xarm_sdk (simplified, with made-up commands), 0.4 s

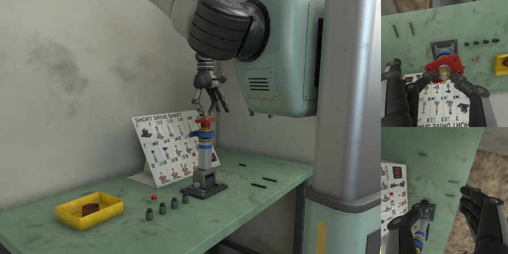R 457 -309 279, 0 0 -100, -85 -53 0, 63, tips 0 -41 144, 23 40 146, 0 40 146, -23 39 147. L 451 -10 303, -2 -1 -100, -9 100 -1, 17, tips 0 18 144, 23 -89 140, 0 -16 146, -23 -87 141. Base. Camera -437 635 423, 83 -54 -16, -55 -84 0
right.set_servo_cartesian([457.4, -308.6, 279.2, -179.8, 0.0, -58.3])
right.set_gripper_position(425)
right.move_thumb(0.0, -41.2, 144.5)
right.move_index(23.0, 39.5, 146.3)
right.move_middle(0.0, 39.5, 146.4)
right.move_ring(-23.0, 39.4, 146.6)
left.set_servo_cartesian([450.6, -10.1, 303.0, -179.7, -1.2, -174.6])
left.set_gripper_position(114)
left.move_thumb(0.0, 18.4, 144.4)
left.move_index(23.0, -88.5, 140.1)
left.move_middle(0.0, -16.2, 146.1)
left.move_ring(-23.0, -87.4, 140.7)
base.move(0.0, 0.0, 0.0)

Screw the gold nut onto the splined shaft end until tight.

right.set_servo_cartesian([457.2, -308.7, 279.1, -179.8, 0.0, -58.3])
right.set_gripper_position(430)
right.move_thumb(0.0, -41.7, 144.5)
right.move_index(23.0, 39.9, 146.4)
right.move_middle(0.0, 39.9, 146.5)
right.move_ring(-23.0, 39.8, 146.6)
left.set_servo_cartesian([450.7, -10.4, 302.1, -178.7, -0.6, -226.3])
left.set_gripper_position(13)
left.move_thumb(0.0, 10.3, 141.7)
left.move_index(23.0, -81.0, 143.4)
left.move_middle(0.0, -2.6, 141.6)
left.move_ring(-23.0, -80.3, 143.7)
